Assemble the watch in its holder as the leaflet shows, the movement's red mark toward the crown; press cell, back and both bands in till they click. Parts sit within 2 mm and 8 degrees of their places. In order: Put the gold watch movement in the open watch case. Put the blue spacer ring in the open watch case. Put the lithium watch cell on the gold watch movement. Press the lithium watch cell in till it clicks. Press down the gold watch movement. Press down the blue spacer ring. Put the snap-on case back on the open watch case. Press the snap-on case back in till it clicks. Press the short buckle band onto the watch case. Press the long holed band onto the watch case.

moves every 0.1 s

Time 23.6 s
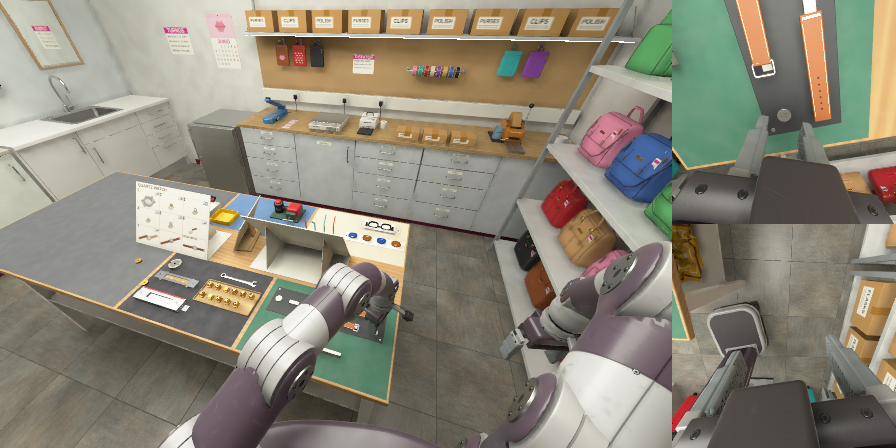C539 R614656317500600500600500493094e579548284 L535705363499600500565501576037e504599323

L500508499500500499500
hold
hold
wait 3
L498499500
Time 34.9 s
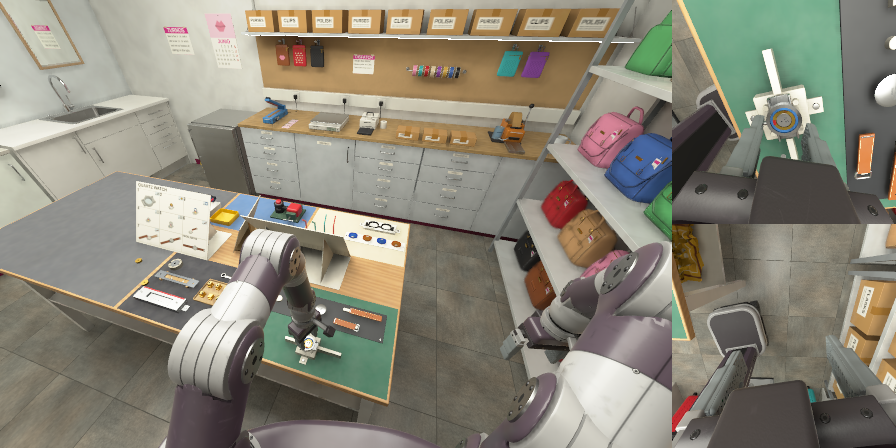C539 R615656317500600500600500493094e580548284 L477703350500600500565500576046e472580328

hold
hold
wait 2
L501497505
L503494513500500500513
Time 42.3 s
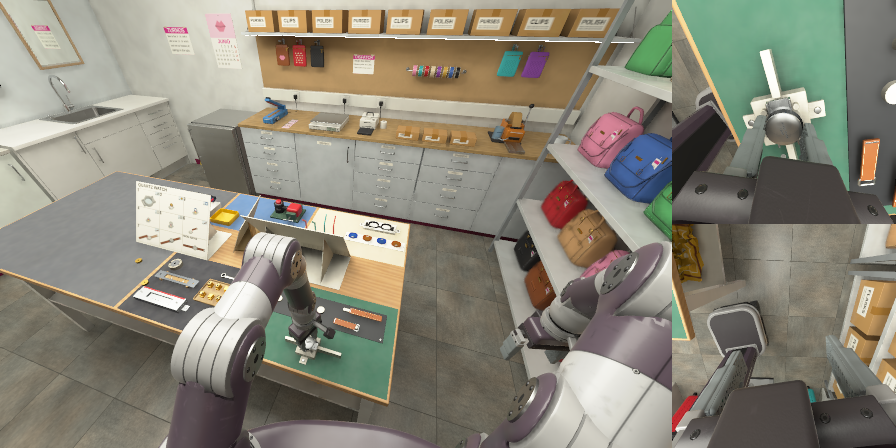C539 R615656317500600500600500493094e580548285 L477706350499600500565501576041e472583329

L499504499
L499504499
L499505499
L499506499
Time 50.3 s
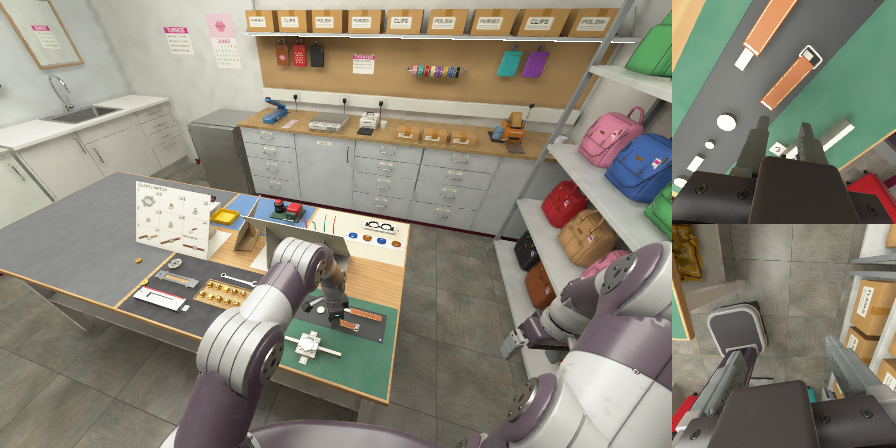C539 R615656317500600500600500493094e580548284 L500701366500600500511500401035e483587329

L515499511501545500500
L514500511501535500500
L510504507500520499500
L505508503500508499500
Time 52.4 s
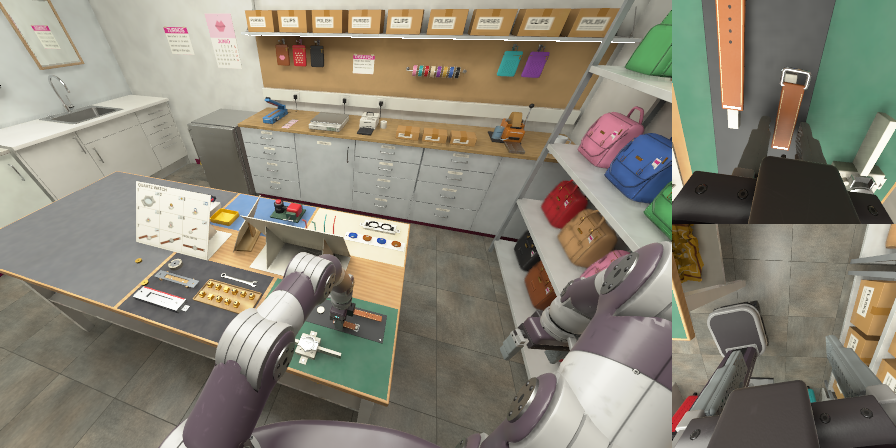C539 R615656317500600500600500493094e580548284 L505712371499600500466500406032e487600332

L499499499
hold
hold
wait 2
L499491499
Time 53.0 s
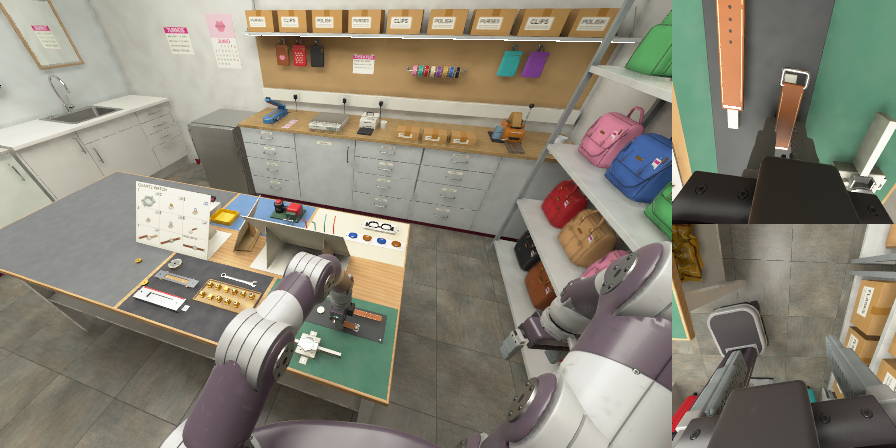C539 R615656317500600500600500493094e580548284 L505712370500600500466500406021e487600332

L499482499500498500500
L496478498500492500500
L492480496499483501500
L487484494499469501500
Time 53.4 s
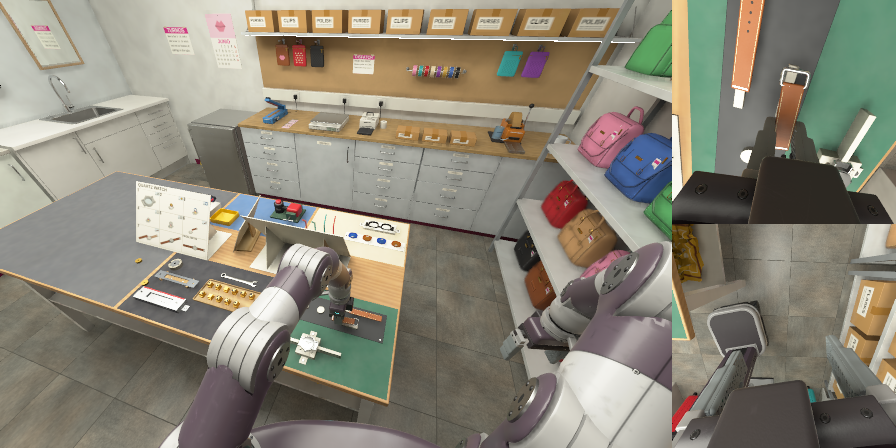C539 R615656317500600500600500493094e580548284 L503703370500600499484499401021e485593331

Re500501501 L482489492498456501500e491485502
L477494490498449501500
L474498489498446502500
L473499488498445502500
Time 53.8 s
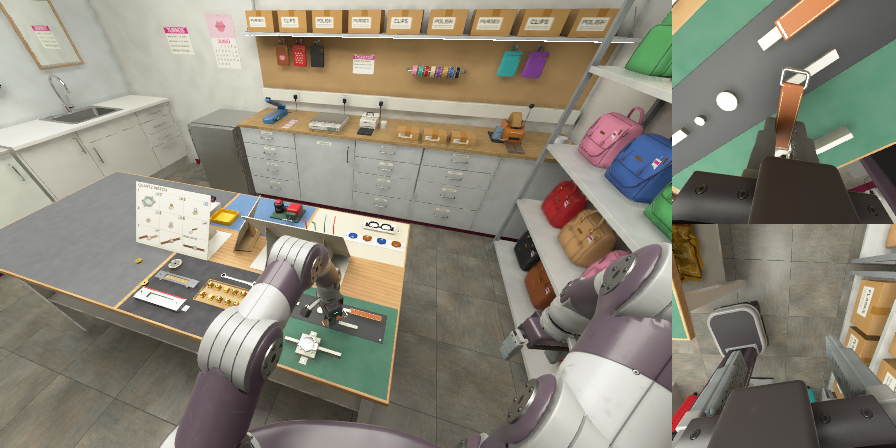C539 R615656317500600500600500493094e580548284 L494702366499600497556498417021e481587331

L473499488498445502500
L473499488498445503500
L473499488498444504500
L473499488498444504500
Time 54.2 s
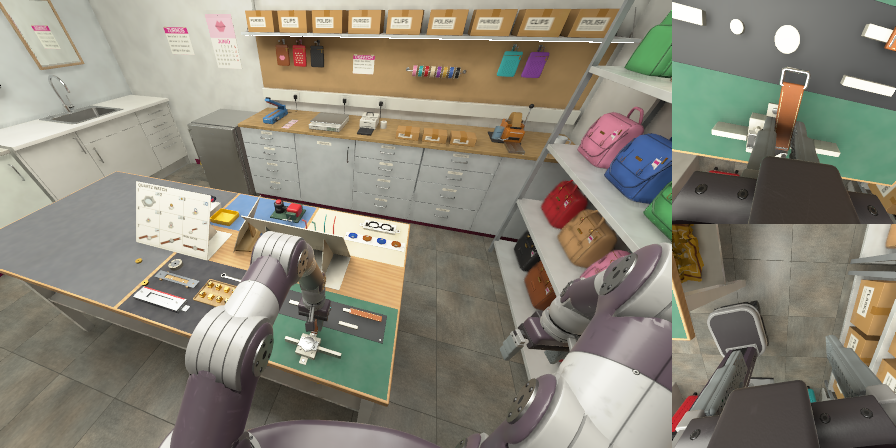C539 R615656317500600500600500493094e580548284 L484702362499600494597499474021e474584332

L473499488498445504500
L473499488498445504500
L473499488498445505500
L475501489498445506500
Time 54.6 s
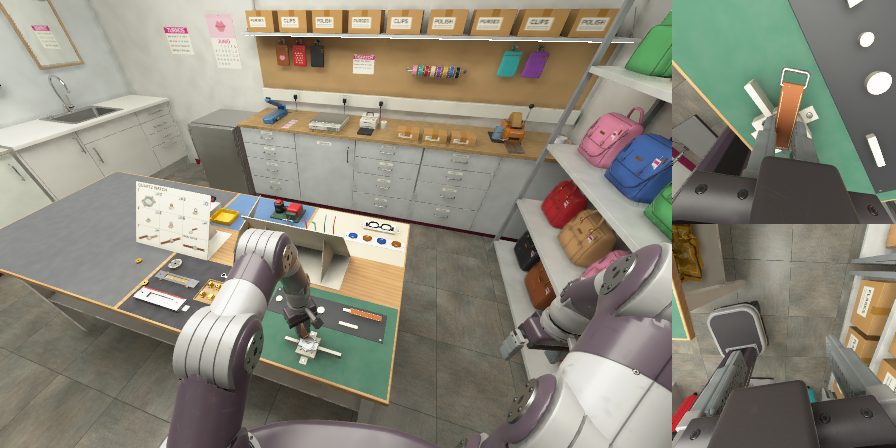C539 R615656317500600500600500493094e580548284 L472702356499600491579506561021e467582332

L478503490499448506500
L484506492499457505500
L490508495499468504500
L495510497500482502500
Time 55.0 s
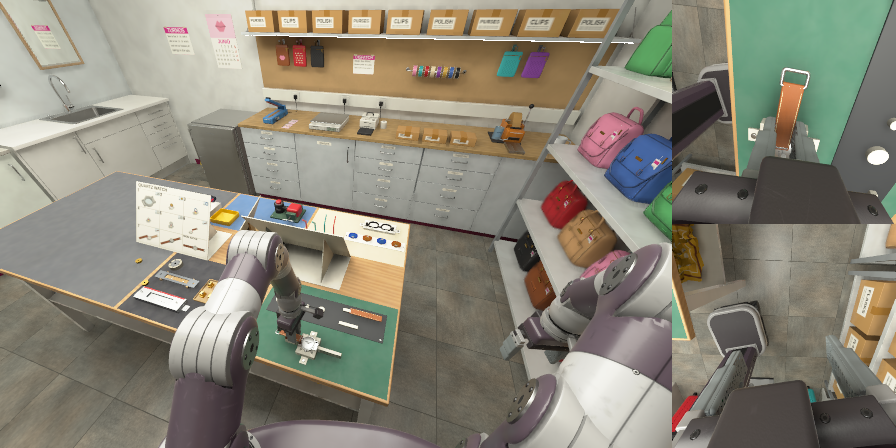C539 R615656317500600500600500493094e580548284 L466705354499599488533511594021e463584333

L497511498501493501500
L498507499501498500500
hold
L500499499500500500500
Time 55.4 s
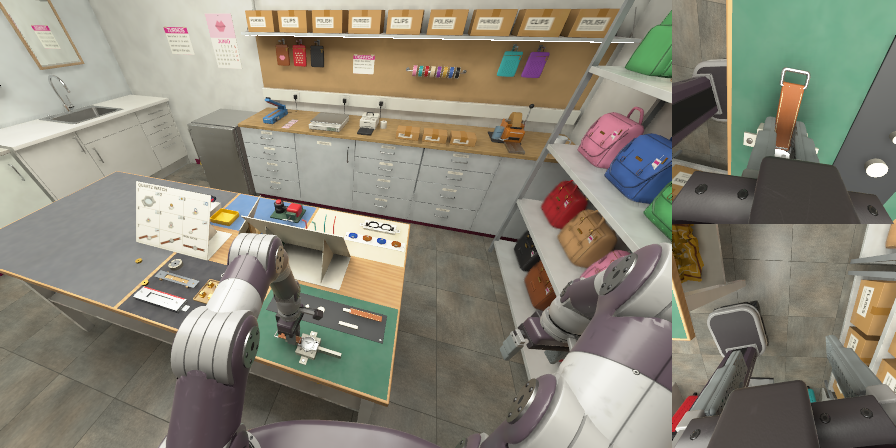C539 R615656317500600500600500493094e580548284 L465707354499599489530511595021e463586334

hold
hold
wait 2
L498501499501500500500
L498502499503500500500
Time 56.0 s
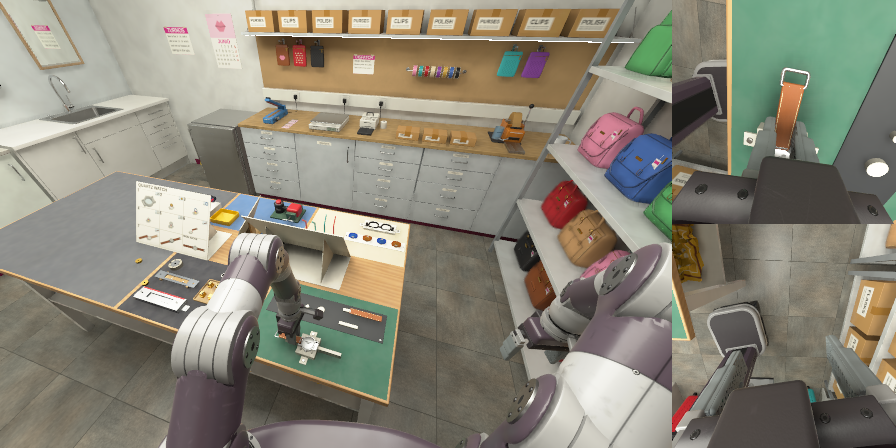C539 R615656317500600500600500493094e580548284 L465708354498599489530511595021e463587334

L499502500
hold
L500500500502500499500
L499500500505500499500
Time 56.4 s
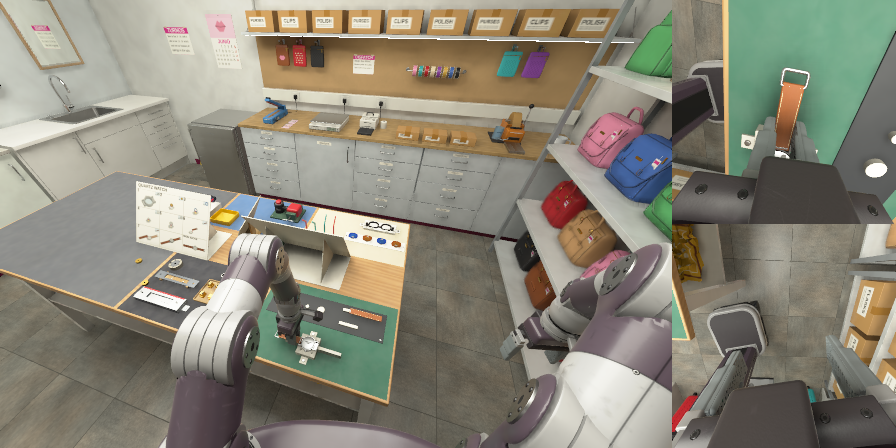C539 R615656317500600500600500493094e580548284 L465708354499600492530508595021e463587334

L499501499506500499500
L499500499506500499500
L499500499
hold
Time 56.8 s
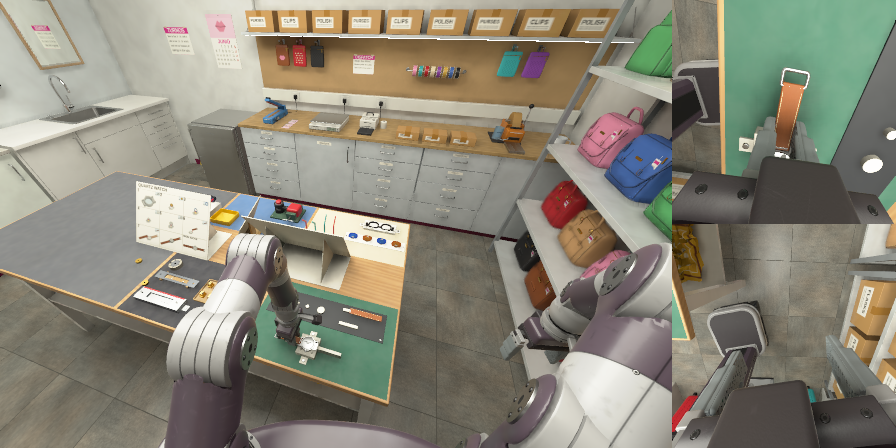C539 R615656317500600500600500493094e580548285 L465709354500600500530500595021e462586333

hold
hold
hold
hold
L500500499
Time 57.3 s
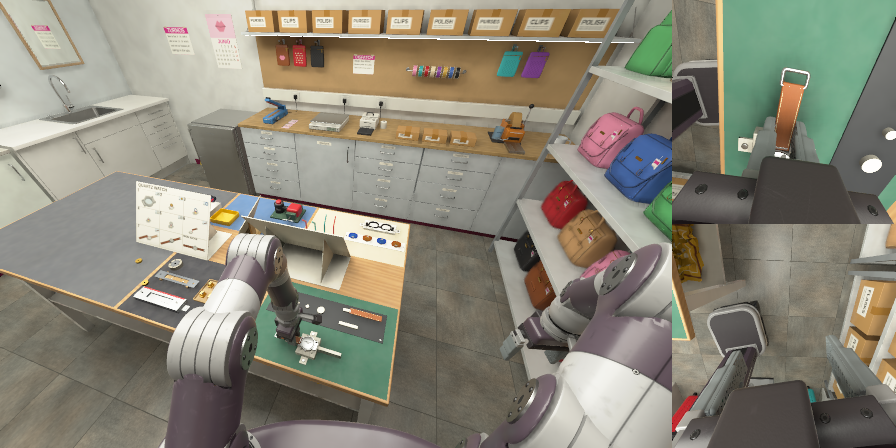C539 R615656317500600500600500493094e580548284 L465709354500600500530500595021e462586333

hold
hold
hold
L500501499
L500504499
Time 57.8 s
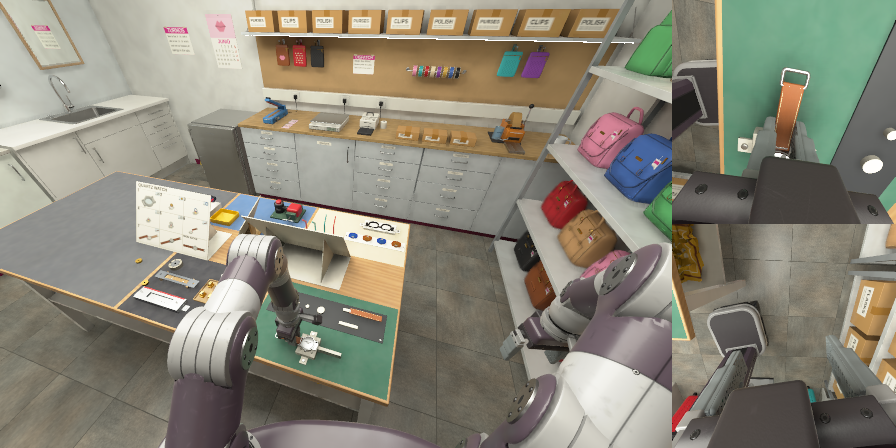C539 R615656317500600500600500493094e580548285 L466709354500600500530500595021e463586333

L499505499
L499507499
L499509499
L499511499
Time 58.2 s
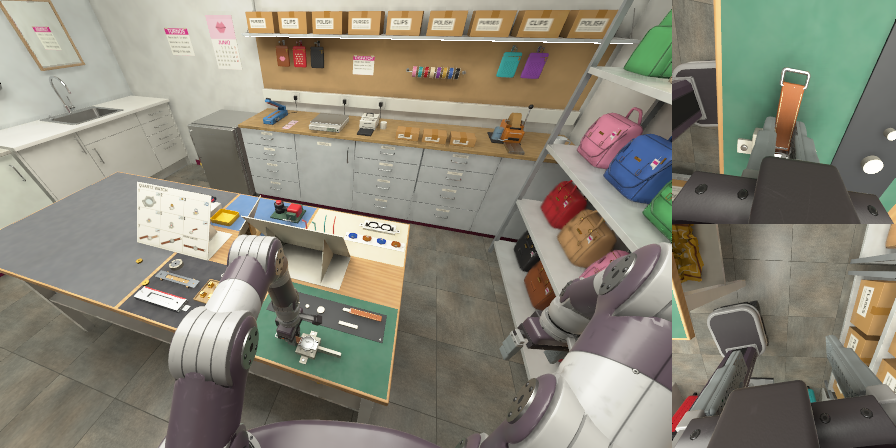C539 R615656318500600500600500493094e580548286 L465710355500600500530500595021e462587334

L499511499500499500500
L499510499
L499506499
L499501499
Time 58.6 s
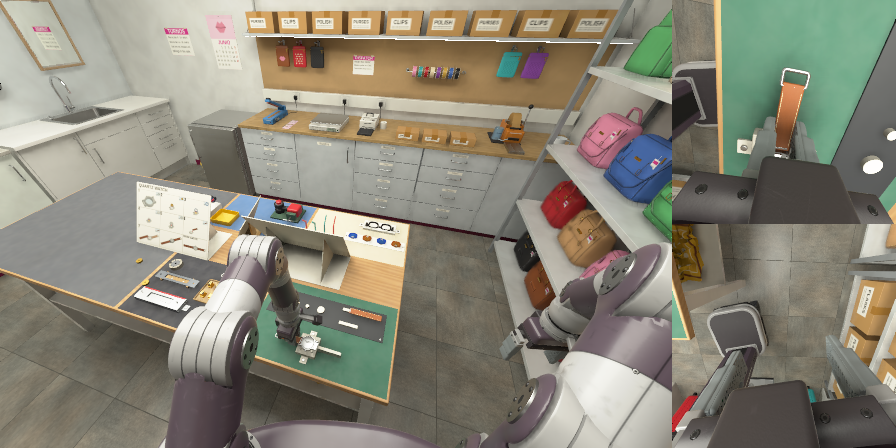C539 R615656318500600500600500493094e580548285 L465710355500600500530500595021e463587334

L499500500
L498500500
hold
hold
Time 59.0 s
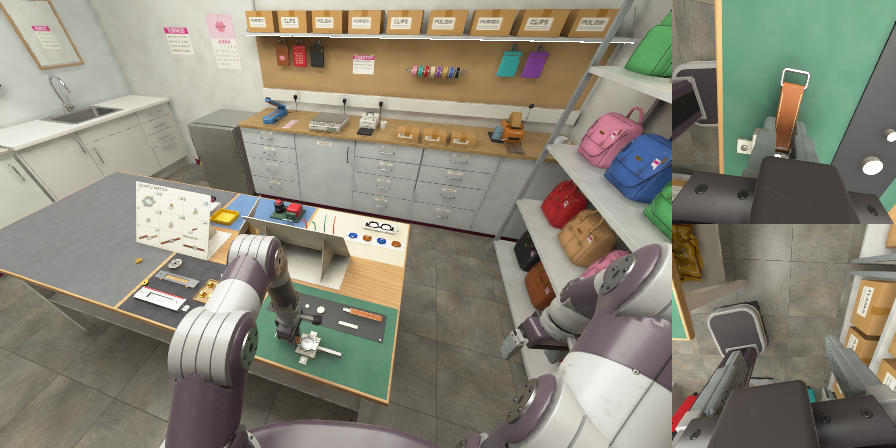C539 R615656317500600500600500493094e580548285 L465710355500600500530500595021e462587333

hold
hold
hold
L500500500500500500512
hold
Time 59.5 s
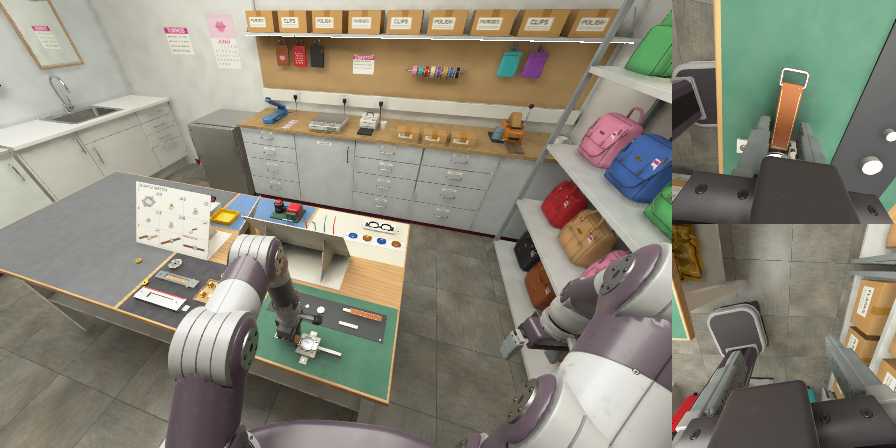C539 R615656317500600500600500493094e580548285 L465710355500600500530500595033e463587333

hold
hold
hold
hold
L500491499
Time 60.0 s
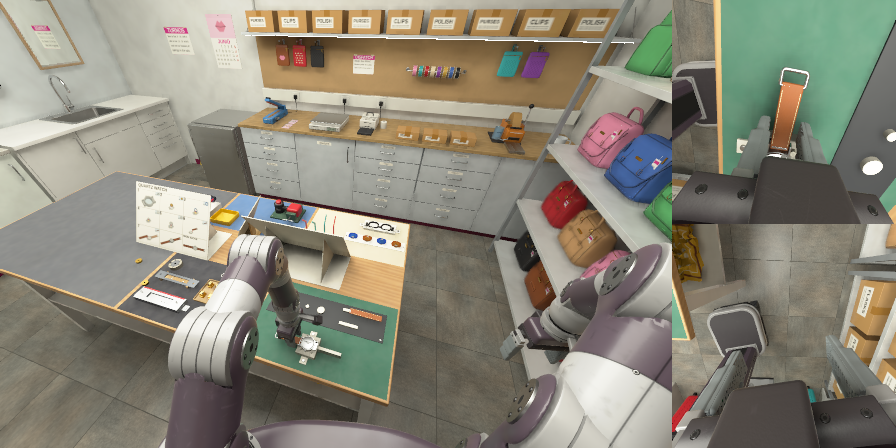C539 R615656317500600500600500493094e580548284 L465710354500600500530500595033e463587333

L501483500500501500500
L506480503500508500500
L512483505500518500503
L519489509500531499500
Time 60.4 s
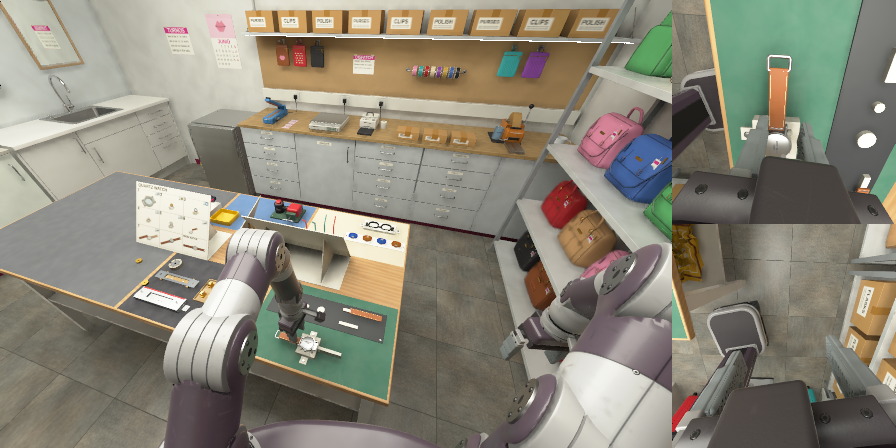C539 R615656317500600500600500493094e580548285 L469702356499600500547500588036e465581331

L525494512500543499500
L528498513500551500500
L529499514500553500500
L529499514500554499500
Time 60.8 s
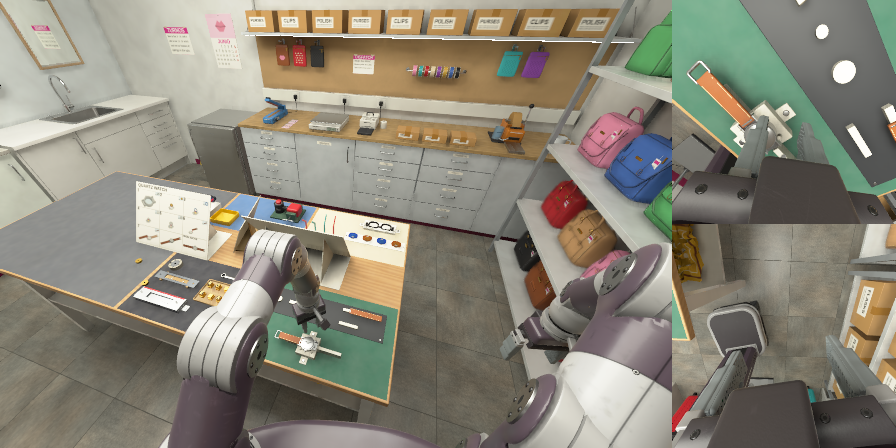C539 R615656317500600500600500493094e580548284 L481701362499600500594501534036e472582331

L529499514500555499500
L529500513500555499500
L529500514500555499500
L529499514501555499500
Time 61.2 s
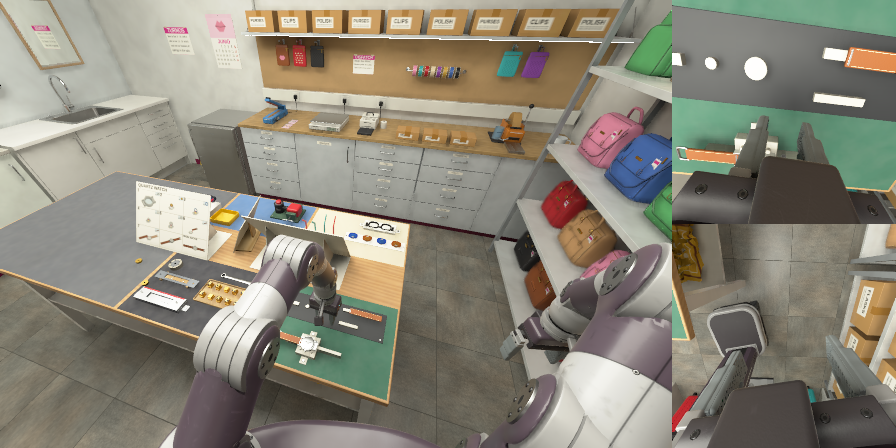C539 R615656317500600500600500493094e580548284 L494701368500600499589500455036e479587331

L529499514501554499500
L529499514500554500500
L529500513500555500500
L529500514501554499500
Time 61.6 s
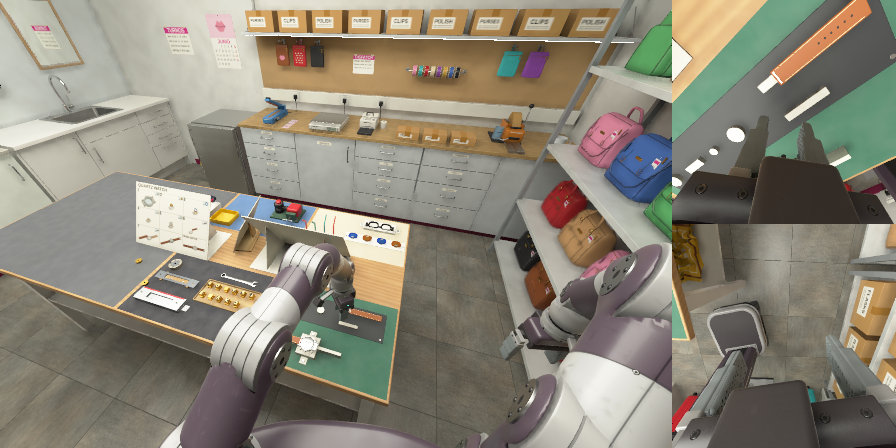C539 R615656317500600500600500493094e580548284 L507701375499600500530500404036e486593332

L529499514501552499500
L528499514500543499500
L526500512500532499500
L518504508501519499500
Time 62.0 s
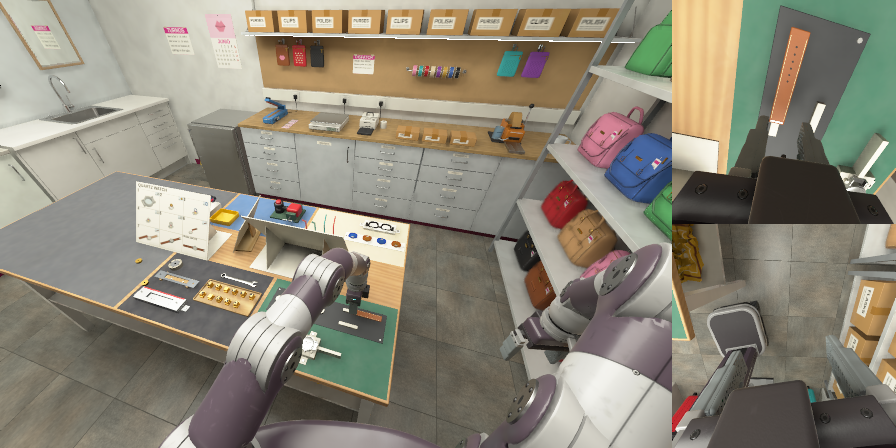C539 R615656317500600500600500493094e579548284 L518702380499600499473499404036e491601332

L509508504501508499500
L502506501
hold
L499499499
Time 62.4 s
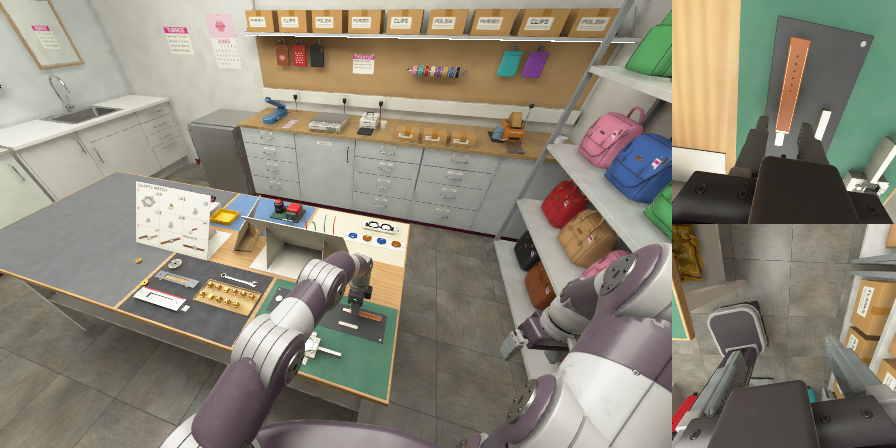C539 R615656317500600500600500493094e579548284 L520704381500600500470500405036e493606332

hold
hold
hold
L499506499500500500496
L499512499
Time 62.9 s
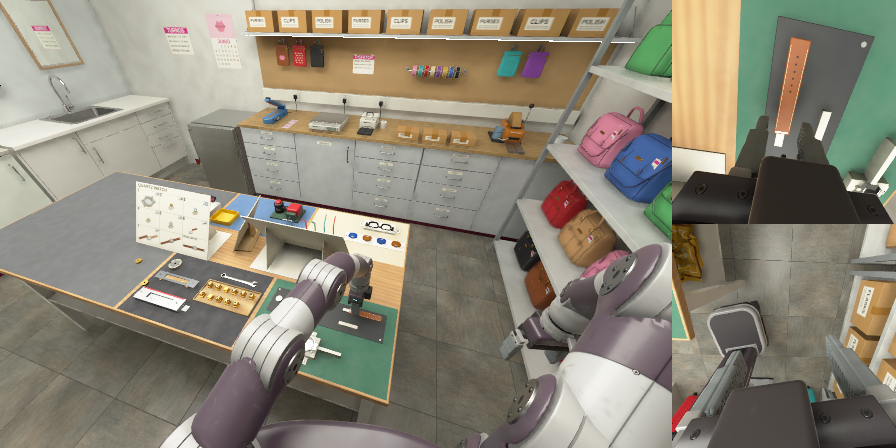C539 R615656317500600500600500493094e579548284 L520705381500600500470500405034e493606332

L499514498500499500500
L499512498
L499510499
L500507499
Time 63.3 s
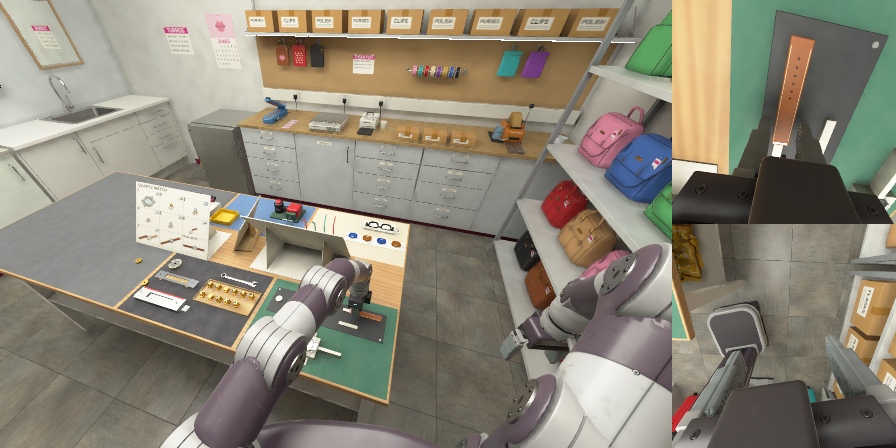C539 R615656317500600500600500493094e579548284 L520710381500600500471500404032e493612332

L499505499
hold
hold
L499499499501500500468
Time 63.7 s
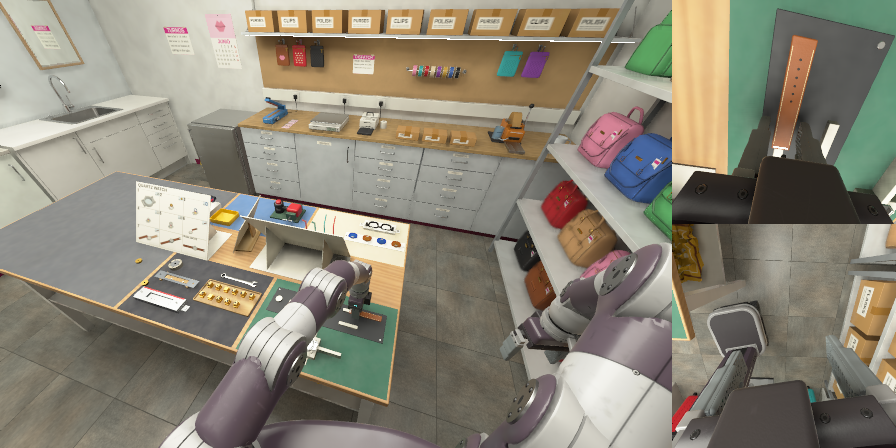C539 R615656317500600500600500493094e579548284 L520712381500600500471500404032e493613333

hold
hold
hold
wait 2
L499491499
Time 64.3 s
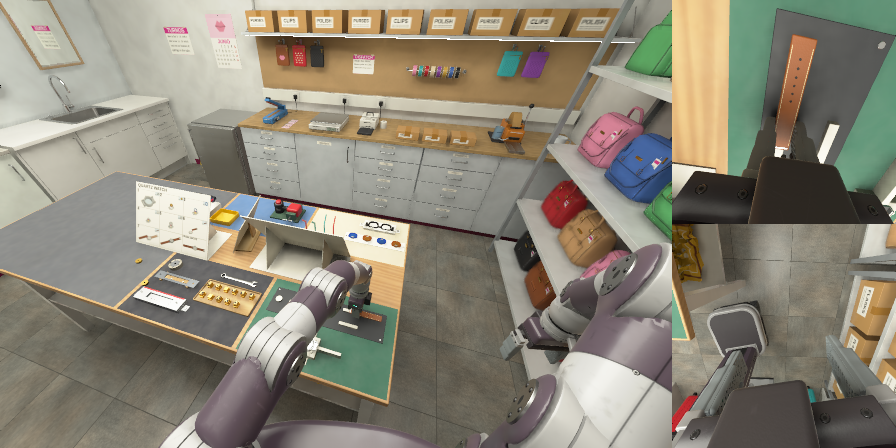C539 R615656317500600500600500493094e579548284 L520712381500600500471500404021e493613332

L498482498
L493475492499500500500
L486475484498500500500
L476483473497500501500
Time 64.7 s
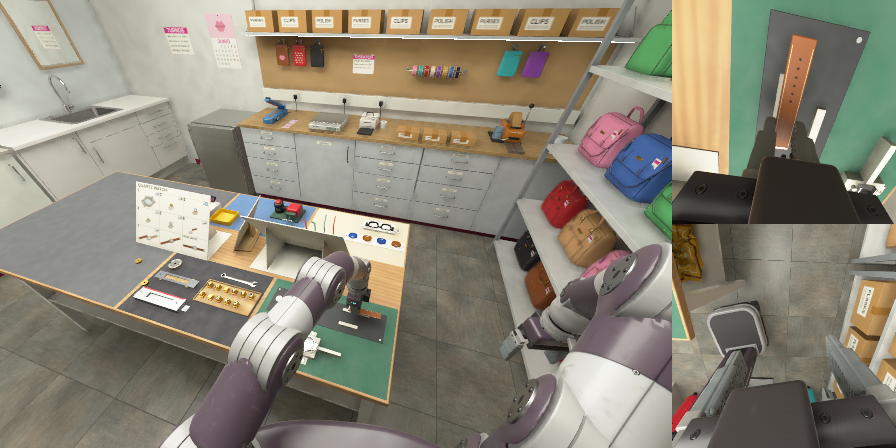C539 R615656317500600500600500493094e579548284 L518705379500600500471500404021e492601331

L468492464497500502500
L463498460497499502500
L463499459496499501500
L463499458496500501500
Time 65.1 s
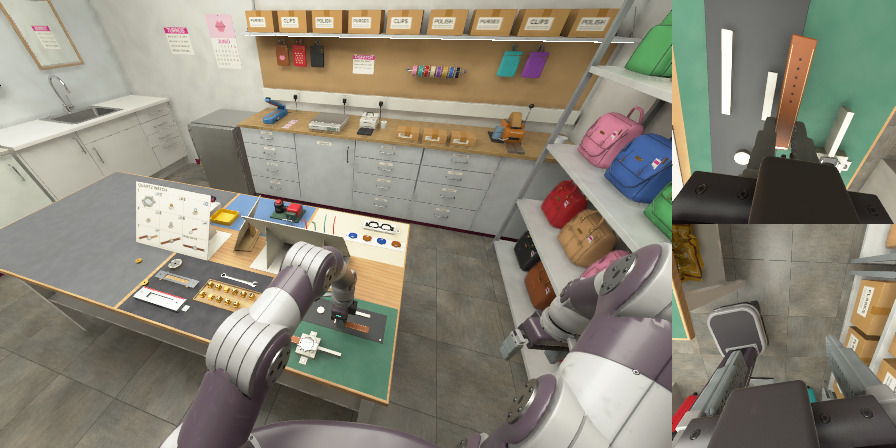C539 R615656317500600500600500493094e580548284 L504702363499600496472496404021e487588329

L464499460496500502500
Re500501501 L469501466497500502500e490487499
L476503474497500502500
L485506483497500502500
